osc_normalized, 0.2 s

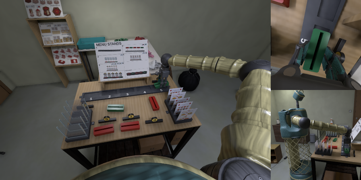R 776 -495 27, 0 0 -100, 99 -15 0, 49. Base. Head -19 44. Camera 129 -28 678, 68 -23 -69, -32 -95 0

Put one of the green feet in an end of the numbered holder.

[0.000, 0.026, 0.005, 0.102, -0.092, 0.000, 0.36, 0.000, 0.000, 0.000, 0.000, 0.000]
